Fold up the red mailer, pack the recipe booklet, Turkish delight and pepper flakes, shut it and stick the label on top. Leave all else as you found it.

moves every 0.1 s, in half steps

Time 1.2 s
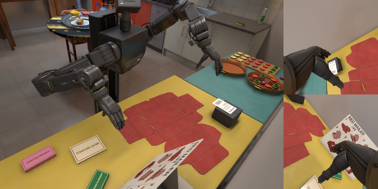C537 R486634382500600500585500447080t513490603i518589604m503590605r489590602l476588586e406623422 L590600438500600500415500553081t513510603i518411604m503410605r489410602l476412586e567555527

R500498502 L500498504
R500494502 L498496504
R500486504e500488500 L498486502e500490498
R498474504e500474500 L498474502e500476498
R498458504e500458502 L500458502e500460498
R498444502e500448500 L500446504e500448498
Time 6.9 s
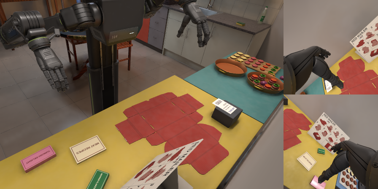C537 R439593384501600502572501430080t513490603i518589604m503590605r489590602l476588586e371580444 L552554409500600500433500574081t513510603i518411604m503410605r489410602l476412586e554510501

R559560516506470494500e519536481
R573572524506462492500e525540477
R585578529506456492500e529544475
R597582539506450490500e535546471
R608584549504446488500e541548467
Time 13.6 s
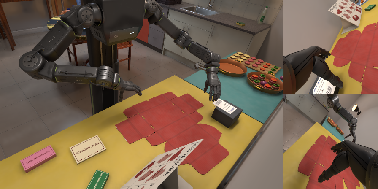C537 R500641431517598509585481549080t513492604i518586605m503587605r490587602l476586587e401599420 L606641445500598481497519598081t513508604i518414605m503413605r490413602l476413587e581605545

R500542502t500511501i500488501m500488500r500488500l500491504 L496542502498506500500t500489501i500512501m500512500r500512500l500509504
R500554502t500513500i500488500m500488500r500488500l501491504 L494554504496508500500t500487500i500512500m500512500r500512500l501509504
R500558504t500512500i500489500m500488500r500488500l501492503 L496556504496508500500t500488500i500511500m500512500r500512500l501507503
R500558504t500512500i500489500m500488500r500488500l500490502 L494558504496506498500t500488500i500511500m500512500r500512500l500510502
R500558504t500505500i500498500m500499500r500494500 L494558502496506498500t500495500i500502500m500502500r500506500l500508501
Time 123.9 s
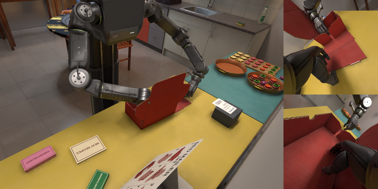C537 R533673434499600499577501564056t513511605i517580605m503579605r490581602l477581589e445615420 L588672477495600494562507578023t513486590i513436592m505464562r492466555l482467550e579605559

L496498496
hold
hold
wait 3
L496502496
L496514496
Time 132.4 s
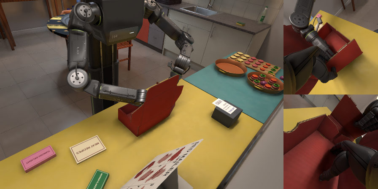C537 R532674434501600501577499564074t512493604i517581605m503578604r490581602l477581589e444615420 L551651452515598513572480566000t516476593i517465588m505462553r491463548l482464543e581602531

hold
hold
hold
hold
hold
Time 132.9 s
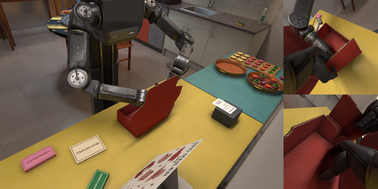C537 R532674434501600501577499564074t512493604i517582605m503579604r490581602l477581589e444615420 L550651451515598514572480566000t516476593i517464588m505462553r491463548l482464543e581602529

hold
L498502500496494504500t500483490i502510492
L498494506496490504500t500495498i501503498
L498488510494488506500t500501500i500499500
L498484512494486506500t500502500i500499500
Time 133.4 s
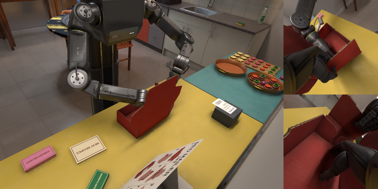C537 R532674434501600501577499564075t512493604i517582605m503580604r490581602l477581589e444615420 L550651451513598513571481568000t516476593i517464589m505462553r491463548l482464543e581603531

L496480516494486506500t500503499i500499500
L501476518494486506500t501503499i500498501
L511466520488490508500t500505499i499491502m500500502r500500501l500500501
L527456525484494514500t499508499i498482502m500500505r500500503l500501503
L539452533479498519500t497512498i497478502m500502506r500502505l501503504
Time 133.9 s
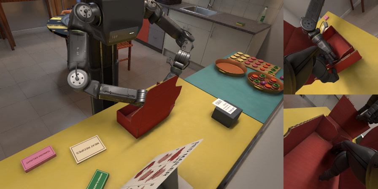C537 R532674434501600501577499564075t512493604i517582605m503580604r490581602l477581589e444615420 L551645455507599507565490575011t516483592i517455590m505463555r491464549l482465543e583601539

L551454540475500523500t497514498i497481501m500501506r500501503l500501504
L564466548471500525500t497507498m500500505r500502504l500500502
L574476556469500527500t499499499l500500501
L584490561469500529500t500494499r500501503l500500501
L590500567469500527500t502494499m500500501l500500501
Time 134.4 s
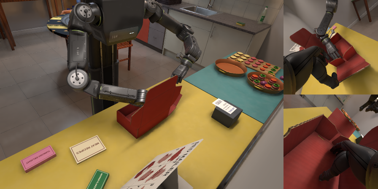C537 R532674434501600501577499564075t512493604i517582605m503580604r490581602l477581589e444615420 L562639464490599489565515574028t513490591i514436591m505463562r491466554l482467547e584597558

L594508571469498527500t501495500l500500501
L592514569471498523500l500500501
L568512550478498517500
Ll501500501
hold
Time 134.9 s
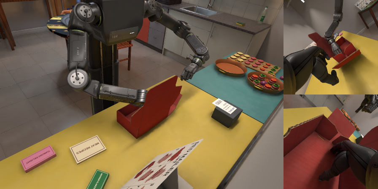C537 R532674434501600501577499564075t512493604i517582605m503580604r490581602l477581589e444615420 L577640475476593472561537570023t514485591i514436591m505463562r491466555l481466549e581596570

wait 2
L500500500l500501501
hold
Lt500502503i500497505m500500504r500501501
Lt500508510i500489512m499499518r500503510l501501503
Lt501517513i502480513m498481535r499491534l501499522
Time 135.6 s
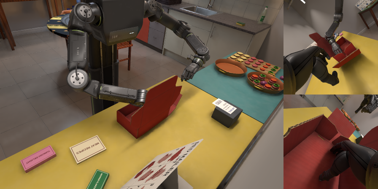C537 R532674434501600501577499564075t512493604i517582605m503580604r490581602l477581589e444615420 L578640475475593471560538570030t514489597i513429600m505464573r491469561l482468552e581596570

Lt500522509i503479507m498454537r497466545l498480539
Li504487502m499454525r498444535l493451534
Lt499509500i503494499m500464509r499456516l493449517
Lt499504500i502499500m500483501l496462498
Lt499502500r500488498l500486495
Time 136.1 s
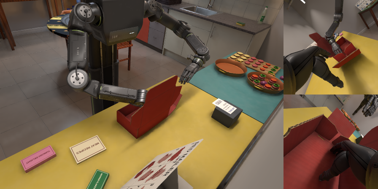C537 R532674434501600501577499564075t512493604i517582605m503580604r490581602l477581589e444615420 L578640475475593471560538570081t513510603i518412605m503412606r489417603l476416588e581596570

Ll500494497
R494514500 Lt500493501i500503501m500502500r500500499l501503501
R490488502 Lt500488501i500509501m500508500r500510500l500507503
R484458502498500502500 Lt500488501i500512501m500511500r500512500l500509504
R474422499496500498500 Lt500488500i500511500m500511500r500512500
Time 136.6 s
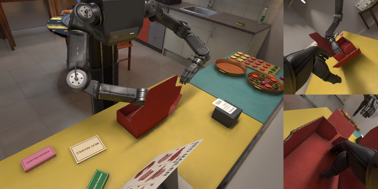C537 R531671434500600500577500564070t513498605i517580605m503581605r490581602l477581589e443615419 L578640475475593472560538570065t513499605i518422606m503420606r489421602l477422591e581596570

R464394489490498492500t500501500i501500500 Lt500488500i500509500m500511500r500512500l500508502
R445392478479496483500 Lt500488500i500510500m500511500r500512500l500507501
R431400464469494471500t500499500 L494502502t500494500i500510500m500512500r500505500
R418418448459492463500 L488518506498494502500t500496500i500503500m500505500r500505500l500504500
R410436439453490457500 L480534511496488502500t500501500i500501500l500504500
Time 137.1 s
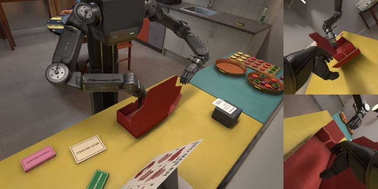C537 R521652427516597483575499566070t513498605i518580605m503581605r490581602l477581589e427606414 L577642475475592471559538571041t513487605i518433606m503434606r489434602l477431592e581596571

R404456431451490455500 L472548515494484504500t500490499i500505499m500502499
R402472425455490457500 L469552517494480504500t500499500i500503500l500500499
R402490421463492467500 L469556519494480504500t500491498i500506499m500504499l500501500e479510529
R407504419473494479500 L471554519494480504500t500503500i500499500m500501500
R432508438486498488500 L478540515
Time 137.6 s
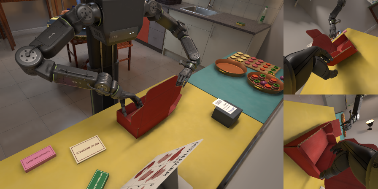C537 R503648411539583461571500570070t513497605i518580605m503581605r490581602l477581589e401591415 L572652478476590464549543576032t513482604i518438605m503436605r489435602l476434592e577598577

hold
L496510504498496500500
R494500496 L498502502
R496500500498500500500
hold
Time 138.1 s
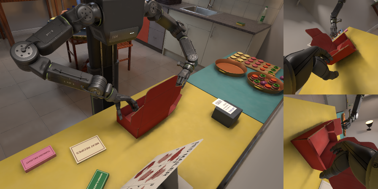C537 R500649408540582459571500570070t513497605i518580605m503581605r490581602l477581589e398587415 L571654479477590462546544577036t513485604i518436605m503436605r489435602l476434592e576599578

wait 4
L500500502
R498498504 L500500504
hold
hold
hold
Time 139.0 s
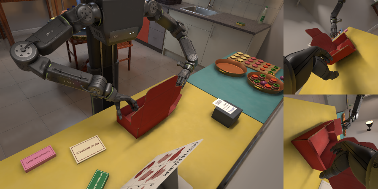C537 R500649408540582459571500570070t513497605i518580605m503581605r490581602l477581589e397587415 L571654479477590462546544577036t513485604i518436605m503436605r489435602l476434592e576599578

hold
R502520500t500504500i499494500m500494500r500494500l500495502
R508540500500498500500t500510500i499488500m500488500r500488500l500489502
R512558500t500511500i500488500m500488500r500487500l500488502
R514562498t500510499i500488500m500488500r500488500l500489500
R510562498t500510500i500488500m500488500r500488500l500489500
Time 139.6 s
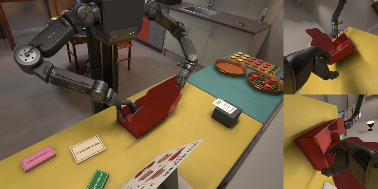C537 R501656408541582460571500571047t513508605i518568605m503568605r490568602l477568592e400592416 L571654479477590462546544577036t513485604i518436605m503436605r489435602l476434592e576599578

R506558498t500510500i500488500m500488500r500488500l500489500
R504554498t500510500i500489500m500488500r500488500l500493500
R504550498t500510500i500495500m500495500r500495500l500495500 L496502502
R502546498i500498500m500498500r500496500l500497500 L494516500498504502500
R502538498t500509498i500494498m500497499l500497500 L490530496494506504500
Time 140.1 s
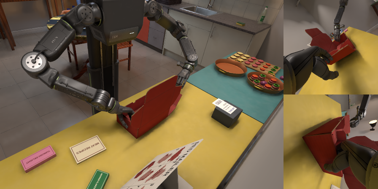C537 R503667407541582460571500571020t513522605i518555605m503555605r490555602l477556592e404598417 L571654479477590462547544577036t513485604i518436605m503436605r489435602l476434592e576599578

R500532498t500501500i500498500m500498500 L488542494492508504500
R500526500t500505499i500498500m500499500r500497500l500497500 L486546492492508504500
Rt502517495i500493498m500496499r500498500 L488534496
R498510502t504530486i499484494m500492497r500501500l500501500 L492520498
Rt504528487i499486494r500496500l500496500
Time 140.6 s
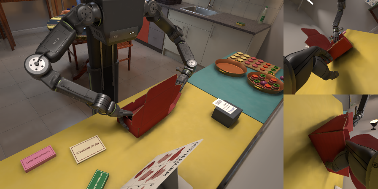C537 R503671407540582460571500571005t513531603i517548604m503550604r490552602l477553592e405600418 L569661478473587460549548573036t513485604i518436605m503436605r489435602l476434592e572606575

Rt500495502i500505502m500503502r500501500l500502500
Rt500493502i501506502m500504502r500501500
Rt501492502i501507502m501505502l500503500
Ri501503500m500502500
Rt500499500i500500499
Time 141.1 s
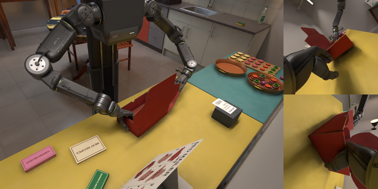C537 R503671407539583460571500571017t513524605i518554606m504554606r490553602l477555592e406600417 L569662478473587460549548573036t513485604i518436605m503436605r489435602l476434592e572606575

Rt500502500i500499500
Ri500499500m500499500 L500498498
hold
hold
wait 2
R498510500498494498500t500506500i500495500m500495500r500495500l500495500 L472498493496498502500
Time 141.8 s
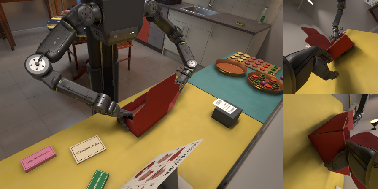C537 R503671407539583460571500571014t513526605i518553605m503552605r490553602l477555592e406600417 L569662478473587460549549573036t513485604i518436605m503436605r489435602l476434592e572606574

R500512502498490498500 L448496488494498504500
R500514502t500506500i500495500m500494500r500495500l500494500 L435482476
R500512502500492496500t500501500i500495500m500494500r500495500l500494500 L437468464
R500512500t500501499i500495500m500494500r500495500l500494500 L445460454496502502500e511498482
Ri500494500m500500499r500495500 L448458446494508504500
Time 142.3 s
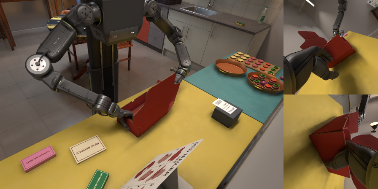C537 R503671408541583463567500574006t512527605i518546606m503546607r489546603l476545592e406600417 L558657472471586457548552571036t513485604i518436605m503436605r489435602l476434592e571607574

Rt502519494i499493497m501496497r500498499l501496500 L450464441492512504500
R498512498t504532486i498487493m501492495r501495498 L448470438492514504500
Rt506541477i498481489m501489494r501494497l501497499 L446480434494514506500
Rr501495498l501497499 L444490434494514506500m500499501
Ri500482490 L444504434496514504500
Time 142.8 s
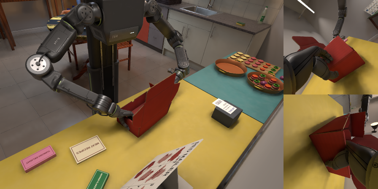C537 R503671408541583463567500574003t513529605i517545605m504545605r490545602l476544592e407600417 L548653460464582456552557564036t513485604i518437605m503436605r489435602l476434592e572612564

L444516434498514502500
L452524441m500500499
Rl501496499 L461526453500506496500e490520450
L473526467505502482500e509498466
L479524479509498466500m500496502
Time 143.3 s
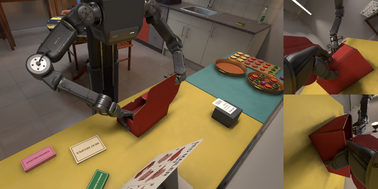C537 R503671408540583462568501574003t513529605i518544605m505545605r490545602l476544593e407600417 L540657451465584458557555561036t513485604i518436605m503437604r489435602l476434592e570617553

L486522484513496452500m500497502
L490520488514494446500
L492518490510494444500
L492516492506492444500i500501500m500501500
L492514492500490442500
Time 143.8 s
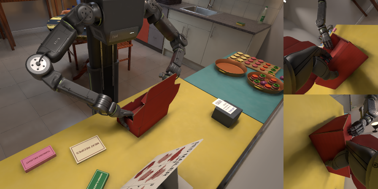C537 R503671408540583462568501574003t513529605i518545605m505545605r490545602l476544593e407600417 L539661450498593464569527567038t513485604i518435605m503435606r489435602l476434592e576611549

L494514492496488442500
L496516494492486444500i500502500
L502520498492486446500
L510530504493486452500
L518540511495488458500i500502500
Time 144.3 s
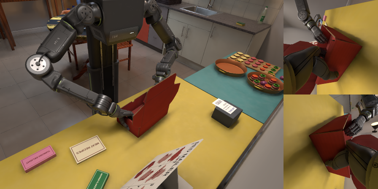C537 R503671408541583462567501574003t513529605i518545605m505545605r490545602l476544593e407600417 L540664449530587462570507571038t513486604i518435605m503435605r489435602l476434592e569618550

L518534511495492472500
hold
Li500503500
Li500505500
hold
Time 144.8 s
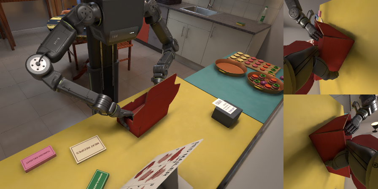C537 R503671408540583462568501574003t513529605i518545605m505545605r490545602l476544593e407600417 L542668451542582461568501574039t513486604i518433606m503435606r489435602l476434592e565621553

Li500506500m500502499
Lt500497500i500502500m500501500r500503500l500502500
L502506498t500492500i500501500r500509500l500507500
L502508498t500496500r500504500l500504500
L500510498t500490498i500508499m500504499
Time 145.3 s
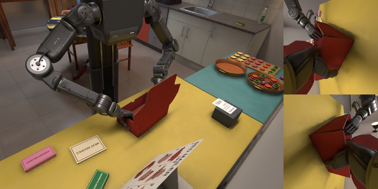C537 R503671408540583461568502574003t513529605i518545605m505545605r490545602l476544593e407600417 L542669451542582461568501574034t513480604i518432606m503435606r489439603l476439592e565621553

R498512500500498494500 L500512498502498500500t502479493i500516497m500508498r501502499
L500514498t504466484i499523494m500512496r501505499
L498516496t504470484i499523494m501511497r501505499
L498516496t504473485i499523493m501513497r500505499l500501500
L496518494t504473485r500505499l500505500
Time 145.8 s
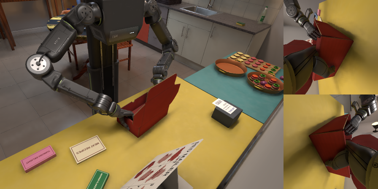C537 R503671408540583461568502574003t513529605i518545605m505545605r490545602l476544593e407600417 L542670451542582462567500575011t512468601i516443604m504444604r490444601l476439592e564622552

L494520492t505472484i500519494l501506500
L494522490i501518494m500509497r500504499
L492524488r500504499
L492526486
L490526484t506472484m500505498
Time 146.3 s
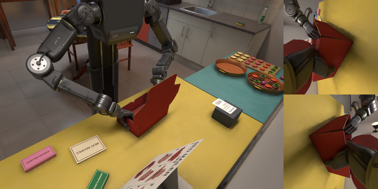C537 R503671408540583461568502574003t513529605i518544605m505545605r490545602l476544593e407600417 L542670451542583463566500575006t510469602i518452603m504450602r490449600l477445592e563623551

L490528484t506474486i499509496m500502499
Lt506476488i499505498m500499500
L492528486t506479491i499502499r500500501
L494526486t506480492i500499500m500497501
Lt506481493
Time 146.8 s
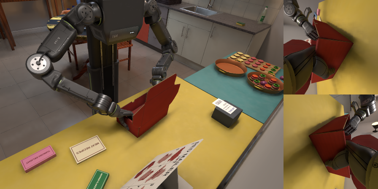C537 R503671408540583461568502574003t513529605i518544605m505545605r490545602l476544593e407600417 L541671450542583464566500575008t509473602i517454601m504450602r490449601l477445592e563623550

Lt506481493i500498501m500498501r500498501
Lt506480493
Lt506478492i500501500
Lt507476491i500502499m500501500
Lt507476490
hold
L498520490t506479492i500499500m500499500
L500512494t508470486i500503499m500502499
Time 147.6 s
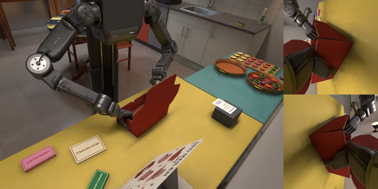C537 R503671408540583461568502574003t513529605i518544605m505545605r490545602l476544593e407600417 L541671450542583464566500575010t509474603i517454601m504449603r490448602l477445592e563623550

L504504498t509466482i500506497m500504498r500501499
L504502498t509462479i500510496m500508497r500505498l500501500
Li499510496l500504500
Li499511495m500504499
Li499512494r500502500
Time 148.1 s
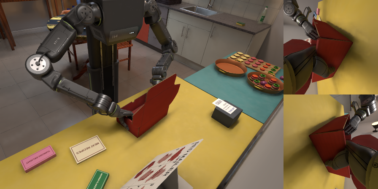C537 R503671408540583461568502573003t513529605i518544605m505545605r490545602l476544593e407600417 L541671450543583464566499575004t510470603i516454602m503453602r490452600l477448592e563623551

L498504494
L498502494i500513494
Lr500502500
hold
Lr500503499
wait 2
L498508494t503480492i502507497m500502499r500501500
L496514494t500499500i499500500m500501500r500500501
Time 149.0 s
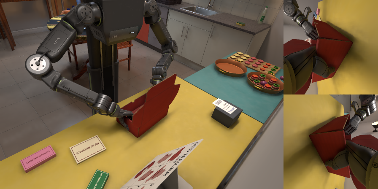C537 R503671407540583461568502573003t513529605i518544605m505545605r490545602l476544593e407600417 L541671450543583464566499575005t510471603i515455602m503453602r489453601l477449592e563623551

L496516492t500501500i499499500m500499500r500499500l500499500
L496520492i499499500
L498520494m500499500
L498522496t501496499i500501500
L500522496t501495499i500503500
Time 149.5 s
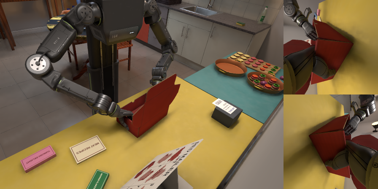C537 R503671407540583461568502573003t513529605i518544605m505545605r490545602l476544593e407600417 L540672449541583463567500575011t508477604i514454602m503452602r489452601l477448592e563623550

L500520494t502493499
L500520494t503492498
L500520494t503491498
L498520494t503489497
Lt504488497
Lt504487496
L500518494t505485496
Lt505483495
